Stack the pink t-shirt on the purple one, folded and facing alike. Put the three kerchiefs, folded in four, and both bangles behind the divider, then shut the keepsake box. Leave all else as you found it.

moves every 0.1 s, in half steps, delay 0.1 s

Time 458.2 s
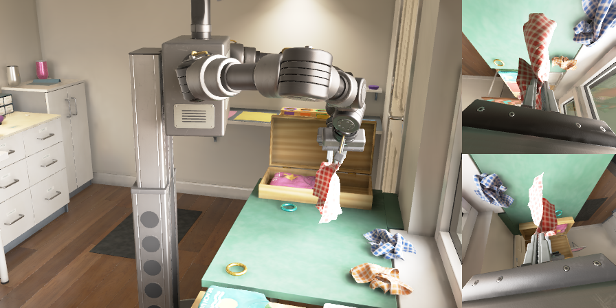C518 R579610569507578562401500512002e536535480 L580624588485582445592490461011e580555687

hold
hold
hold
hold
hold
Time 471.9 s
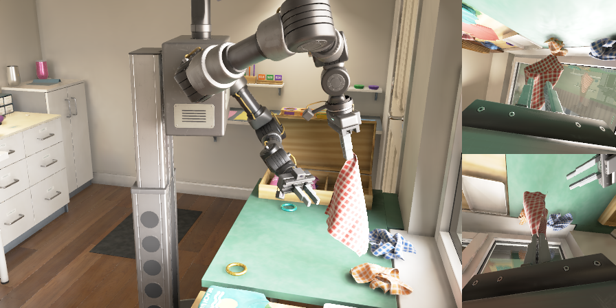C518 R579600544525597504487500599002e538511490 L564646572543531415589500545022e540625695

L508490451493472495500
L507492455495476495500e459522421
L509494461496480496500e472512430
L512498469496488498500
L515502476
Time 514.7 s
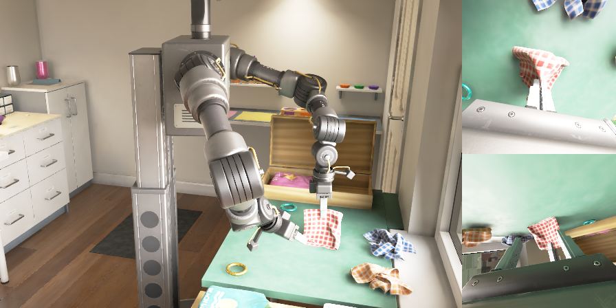C518 R548667559557562554432500573070e502587471 L576666594505600500484501401002e570573649

L502464504504502498500
L504462504504502498500
L502462502504502500500e505460491
L505464507506502499500e504452484
L507464511508502499500e502446484
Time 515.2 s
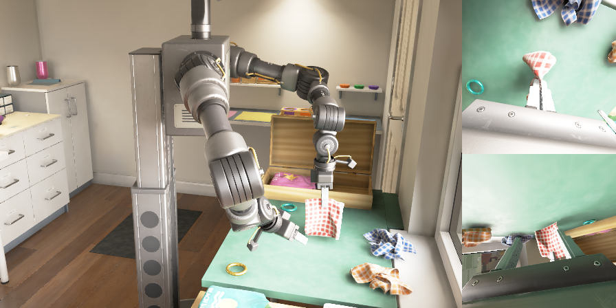C518 R548667559557562554432500573070e502587471 L577656595507600504482505402002e571563647

L510468517508502499500e502446486
L515470526510502497500
L520474533513504495500e501462492
L522474539515504496500e501460490
L523474541517504496500e497460492
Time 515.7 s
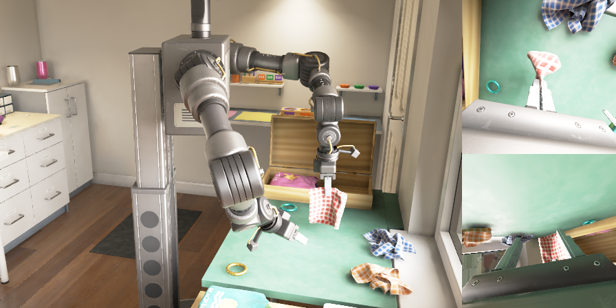C518 R548667559557562554432500573070e502587471 L581649602510599514479515403002e571552645

L523474541517504496500e499462492
L524478539517504496500e497462490
L522478537514504498500e497466494
L519482530512504497500
L514486522508502497500
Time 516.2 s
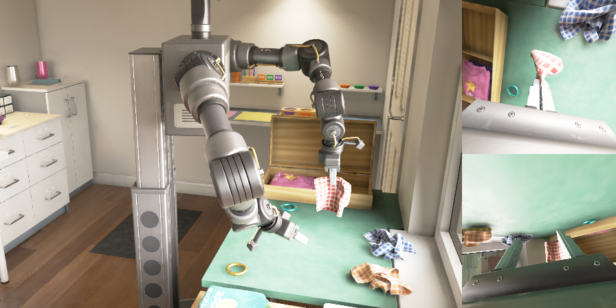C518 R548667559557562554432500573070e502587471 L587644610513596525477527407002e571544643

L509492513
L503496508504500498500
hold
hold
hold
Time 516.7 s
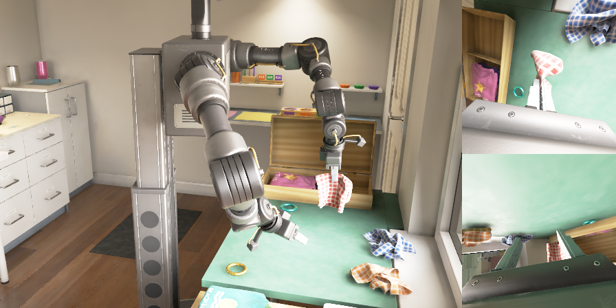C518 R548667559557562554432500573070e502587471 L588642613515595529477531408002e570543643

hold
hold
L500500500
hold
hold
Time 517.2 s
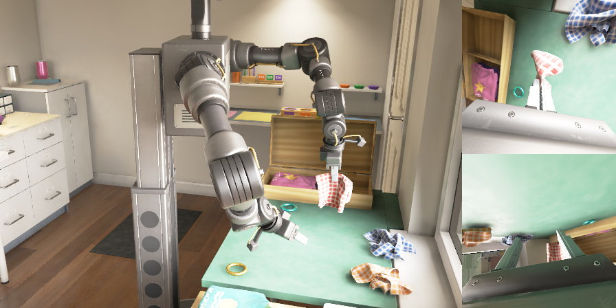C518 R548667559557562554432500573070e502587471 L588642613515595529477531408002e570543643

hold
hold
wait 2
L502500504
L505500511
L513498526
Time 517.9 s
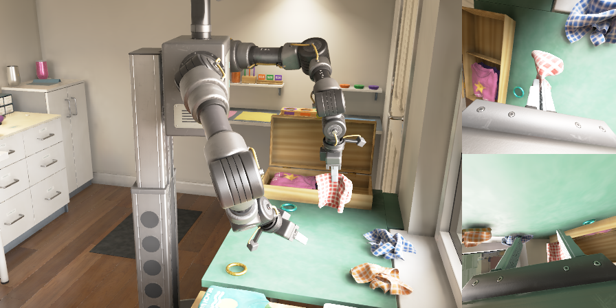C518 R548667559557562554432500573070e502587471 L588642613515595529477531408002e570543643

L521498541
L528498556502500500500
L533496564
L534496566504500500500
L534496568504500500500
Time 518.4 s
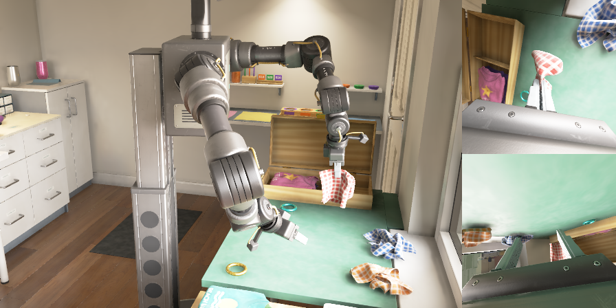C518 R548667559557562554432500573070e502587471 L595641625515594529477532408002e575541655

L534498568504500500500
L534496568
L534496566502500498500
L534496568504500498500
L534498568e506488537
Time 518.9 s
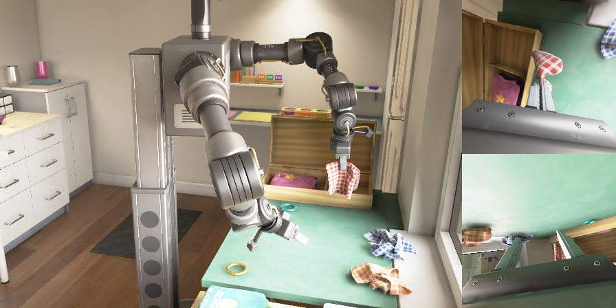C518 R548667559557562554432500573070e502587471 L603641643515594532477535409002e578539667

L534496566504500500500e505490541
L534496566e505492543
L532500566504500500500
L530502566504500498500
L529506564504500498500
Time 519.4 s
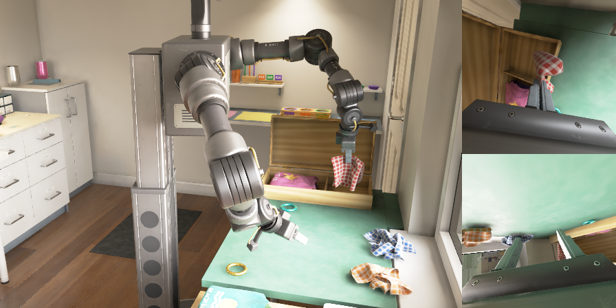C518 R548667559557562554432500573070e502587471 L612640660514593535477537410002e579538677

L527508562504500498500
L525510561504498498500
L525510559504500498500e502516536
L525510559504500498500e502522538
L527510562506500499500e500522536
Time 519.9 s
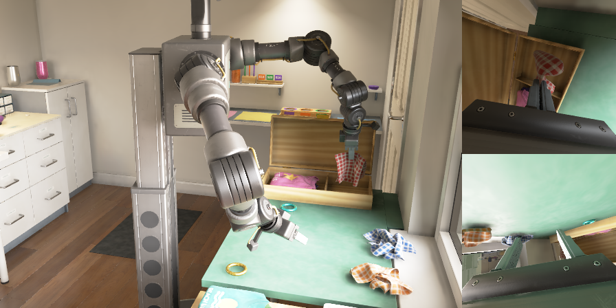C518 R548667559557562554432500573070e502587471 L618642674515591538477540411002e579540684

L525510561506500497500e499524540
L525510561506500499500e500526538
L525510559504500498500e498520530
L523514559504500498500e499520528
L522512555504500496500e497520528
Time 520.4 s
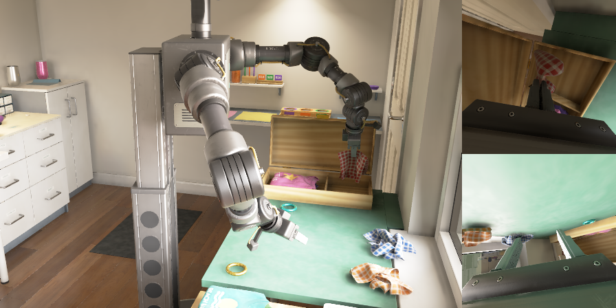C518 R548667559557562554432500573070e502587471 L625646691516589542478545413002e579547695

L517516542504500498500e496524518
L512520532
L510522521502500498500
L504526515502500498500
L503526510e500532502
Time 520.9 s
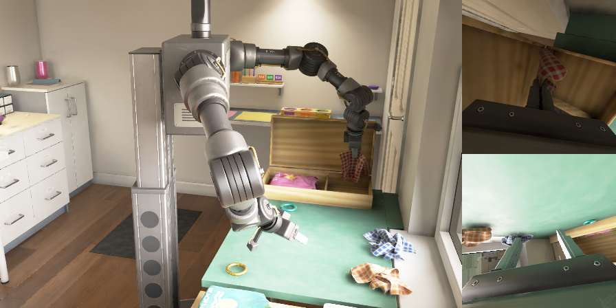C518 R548667559557562554432500573070e502587471 L629650700517588544479547414002e579552697

L503528510502500500500e495534505
L503524510
L501520508
L502512504
L500508502
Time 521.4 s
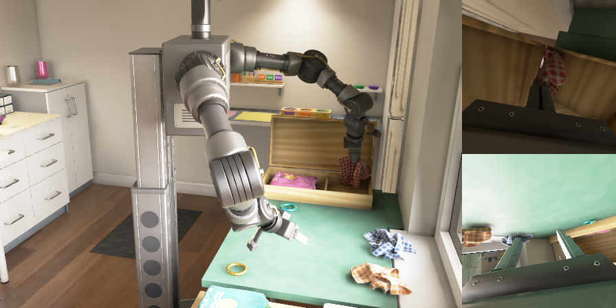C518 R548667559557562554432500573070e502587471 L629656702517588545479548415002e578558698

hold
hold
hold
L500500500
L500502498
L498506498
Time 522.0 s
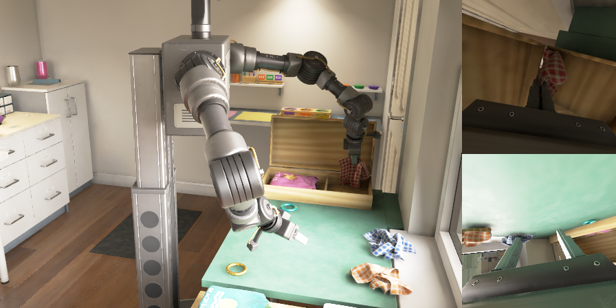C518 R548667559557562554432500573070e502587471 L629657702517587545479548415002e578559697

L498510496
L499512494
L497514492
L493512487
L490510483
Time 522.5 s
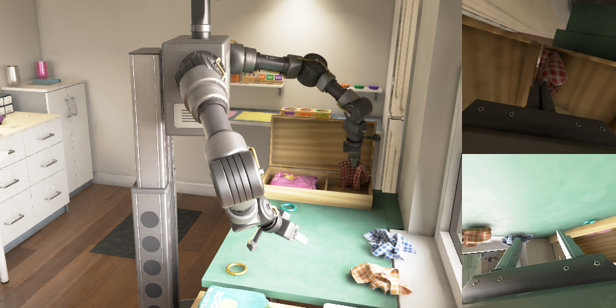C518 R548667559557562554432500573070e502587471 L629660701517587545479548415002e578561696

L490508479
L491510477
L491508475
L489508477
L488510479
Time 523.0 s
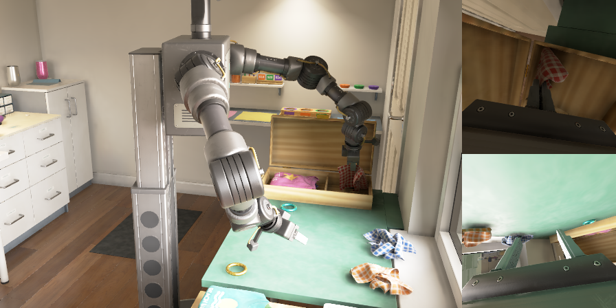C518 R548667559557562554432500573070e502587471 L627662695517587545479548415002e578563693

L490514479
L490516479
L490516479
L490516479498500500500
L490518479
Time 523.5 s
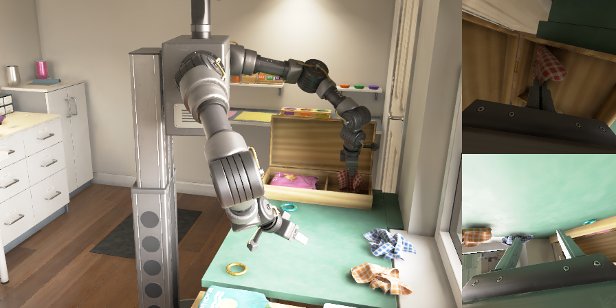C518 R548667559557562554432500573070e502587471 L624666689517587545479548415002e578566689

L490518479
L490518481
L490518481498500502500
L490520481
L492522481496500502500
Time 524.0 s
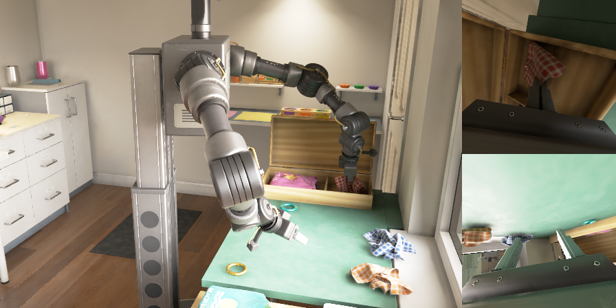C518 R548667559557562554432500573070e502587471 L621671684516588544478546414002e577570685

L492524483
L494524485496500500500
L494524485
L495522487496500500500
L495522489
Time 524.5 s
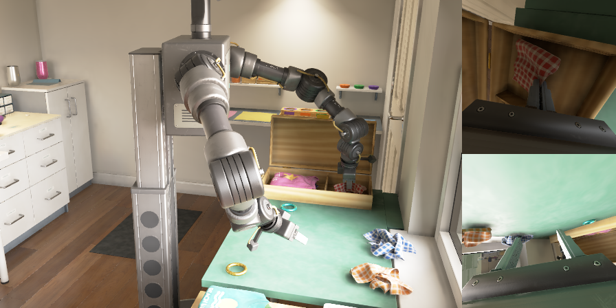C518 R548667559557562554432500573070e502587471 L620677680516590541478544413002e576575682

L499518492498500502500
L499518494498500502500e492522499
L498512498e493518509
L498506502e497512510
L500502500
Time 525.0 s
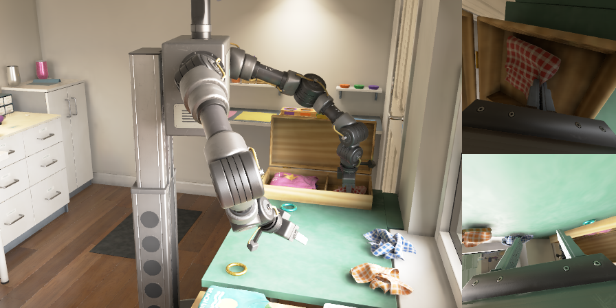C518 R548667559557562554432500573070e502587471 L619681679516590540478542412002e575579682

hold
hold
hold
hold
L500500502500500500513
hold
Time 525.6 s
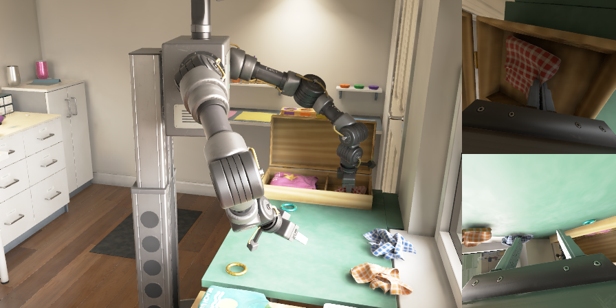C518 R548667559557562554432500573070e502587471 L620681679516590540478542412002e575579682

hold
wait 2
L500498498
L498496498
L498496496
L497494494
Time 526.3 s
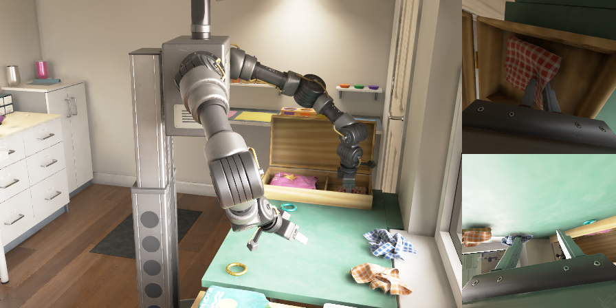C518 R548667559557562554432500573070e502587471 L619681678516590540478542412015e575579682

L497490490
L495486487
L496486485
L494484483
L494480483
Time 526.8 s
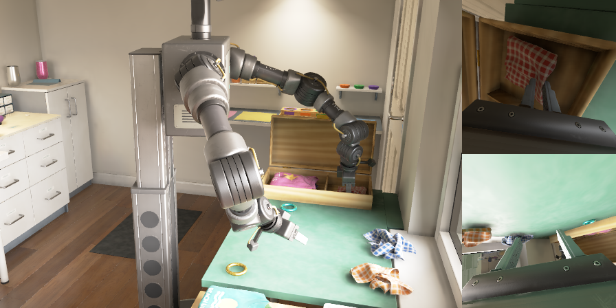C518 R548667559557562554432500573070e502587471 L618678675516590540478542412015e576577682

L494476481
L492470481
L488466479
L488460479498500500500
L487456476494500501500e509462511
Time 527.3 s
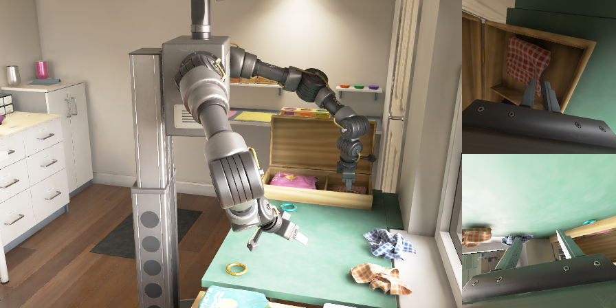C518 R548667559557562554432500573070e502587471 L616671670516590540478542412015e577571682

L486452478492500503500e511448513
L484446478489500505500e510444519
L482444478487500505500e510442521
L482444478485500504500e507440525
L482448480488500503500e503448527
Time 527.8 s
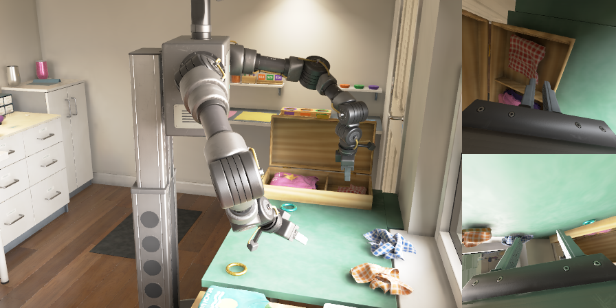C518 R548667559557562554432500573070e502587471 L613658664514594531477534409015e579557687

L486458484490500503500e501464522
L491474489
L496488496498500502500
hold
hold
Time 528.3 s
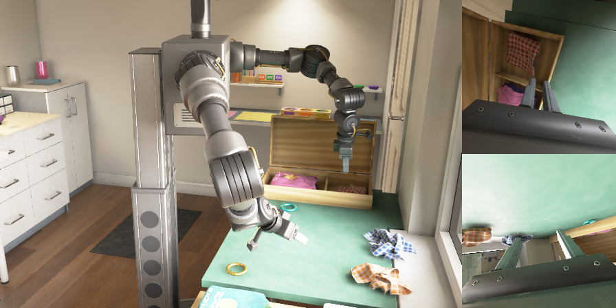C518 R548667559557562554432500573070e502587471 L610650661512596526476528407015e580552690

hold
hold
L500500500498498500540
L498502496498494500540
L497502492494486499540e500496500
L496502485492480499540e501492494
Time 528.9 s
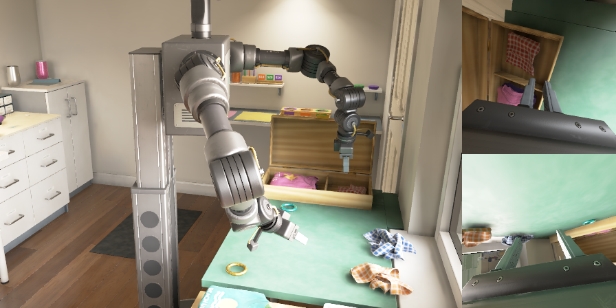C518 R548667559557562554432500573070e502587471 L610650661512596525478527406025e580552690

L494500479488472499540e502494496
L491502475486466496536
L491504475486462496500
L493504475486462498500
L491504475484462498500
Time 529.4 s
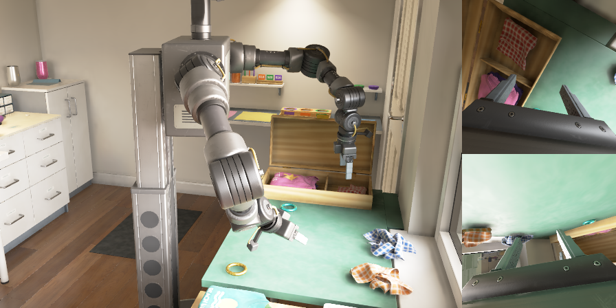C518 R548667559557562554432500573070e502587471 L608651655508598517506517402090e580553690

L491502475484464496500
L493502475486464496500
L493504475486464498500
L493502473484462498500
L493502473484462496500
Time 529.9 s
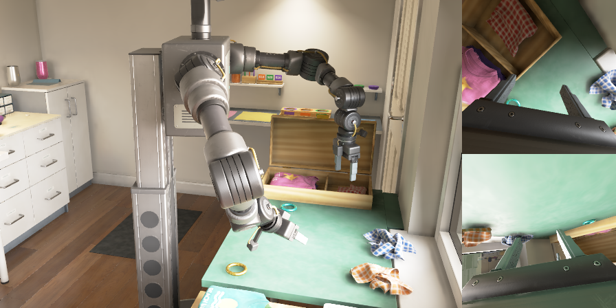C518 R548667559557562554432500573070e502587471 L607652649506599508535505407090e579556693

L493502473486464496500
L493502475486464498500
L493502475486464498500
L493504475484462498500
L493504473484462496500
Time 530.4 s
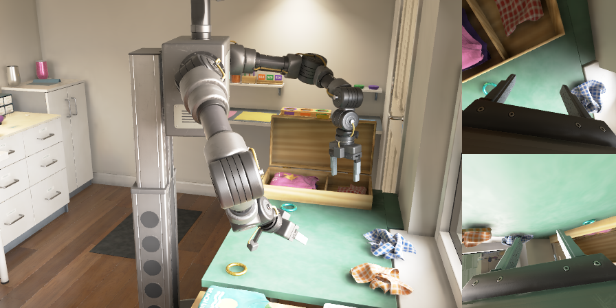C518 R548667559557562554432500573070e502587471 L605652643508600498563493423090e578560696

L495504473486462498500
L493504473486464500500
L493506473486464502500e495516505
L493510475486464502500e495518505
L493508473485462504500
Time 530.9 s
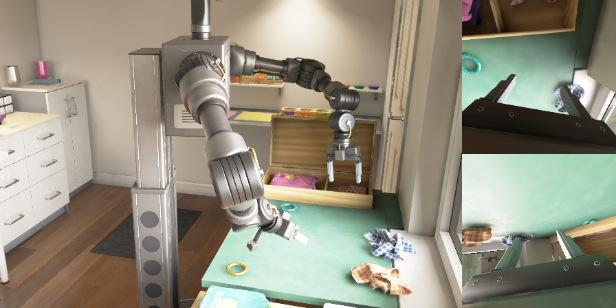C518 R548667559557562554432500573070e502587471 L603653636511599488585484450090e577565698

L491510475487462507500
L493510473487464505500
L491510473485464504500
L491510473485464506500
L493510475485464506500
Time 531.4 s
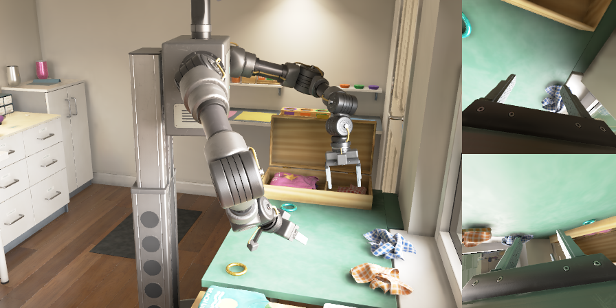C518 R548667559557562554432500573070e502587471 L601656628513597479598484485090e575573699

L493510475485462504500
L493510475485462504500
L493510475487464507500
L493510475487464507500
L493508473485464504500
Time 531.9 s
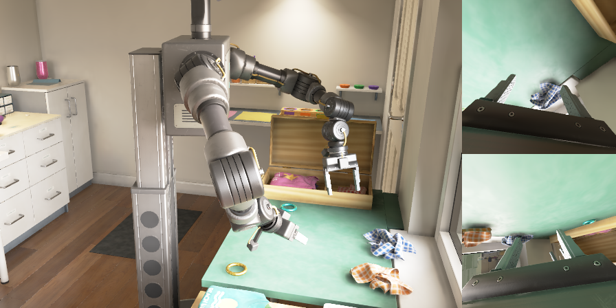C518 R548667559557562554432500573070e502587471 L600658622515595473598489516090e574579699

L493510473485462504500
L493510475487464505500
L495508477487468505500
L496506481489474505500
L497504490492482503500
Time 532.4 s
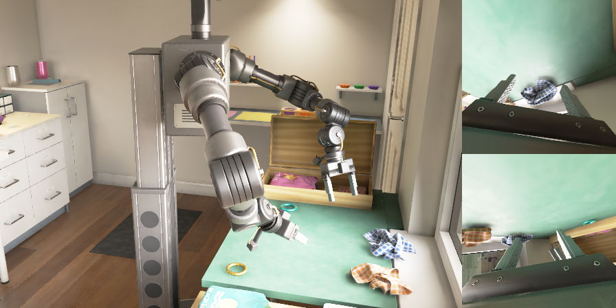C518 R548667559557562554432500573070e502587471 L598661616521592467588497547090e571586698

L497502494496490502500
hold
L500500500
hold
hold
hold
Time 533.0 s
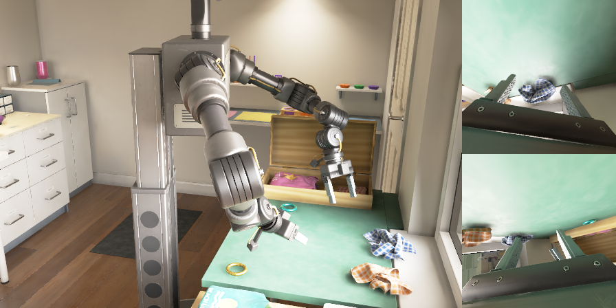C518 R548667559557562554432500573070e502587471 L598661614522591466584500555090e570588698

R502500500500502500460
R508500503502504502460
R519502506507510505460
R533504508511516509462
R545506511515524512500
R553506512516528514500
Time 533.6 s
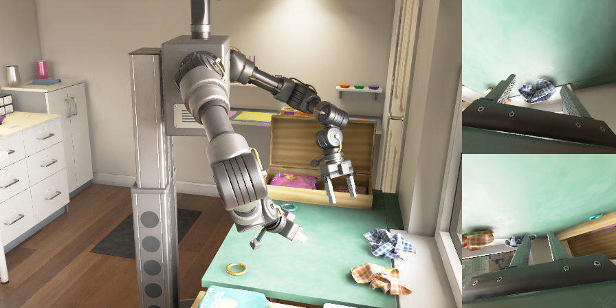C518 R554668561560561552440491580030e505590473 L598661614522591466584500555090e570588698

R555508514518530516500
R557506515518530516500e538514523
R557508515520530516500e540512523
R557508513520530516500
R557508513518530516500
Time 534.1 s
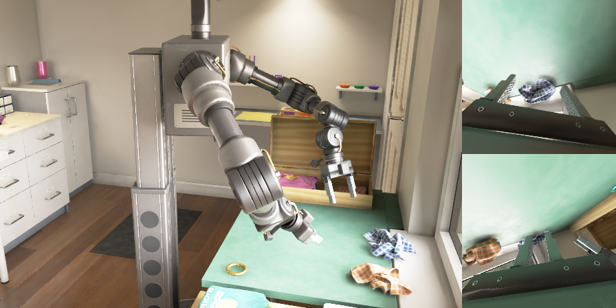C518 R567670564563562546463472588026e512593477 L598661614522591466584500555090e570588698

R557506513518530514500
R555508513518530514500
R553510512518530516500
R552510516516528514500
R548512516517526512500e533512530
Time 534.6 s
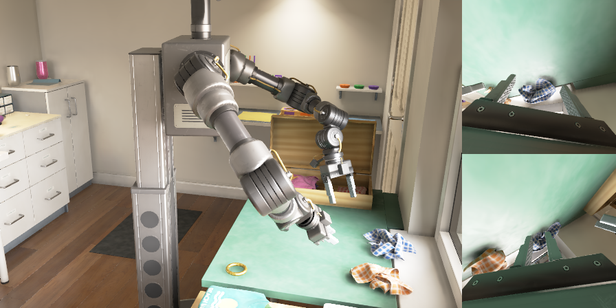C518 R583672568567564539494453588026e522597485 L598661614522591466584500555090e570588698

R542516517515524510500
R542518517515522508500
R540520517513520508500
R538522517513520508500
R538520517513522508500
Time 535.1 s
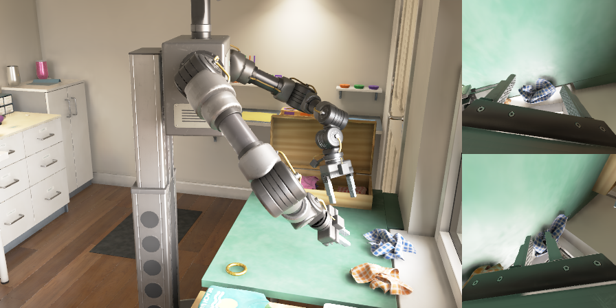C518 R593677572569564534513443581026e527601492 L598661614522591466584500555090e570588698

R536520516513522506500
R535516514511518505500e517516530
R527514511509514505500e515512524
R519508508508510503500e510508517
R509506505
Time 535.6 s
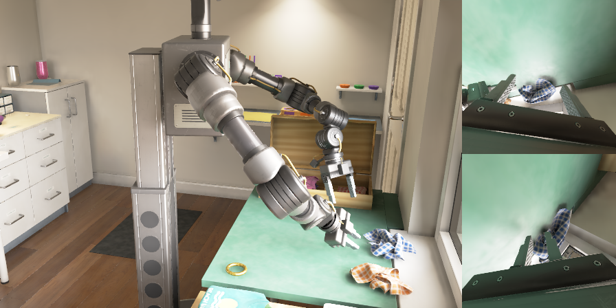C518 R601681576570564530529435571026e531607500 L598662614522591466584500555090e570588698

hold
hold
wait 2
R502500500
R504500502
R509502507
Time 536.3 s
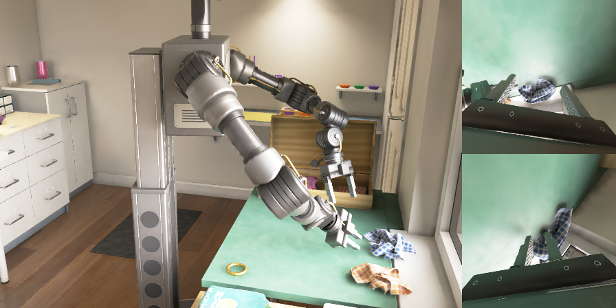C518 R602682576571564530529435570026e531607501 L598661614522591466584500555090e570588698

R513504510
R517504512
R518504514
R519504512
R517502510
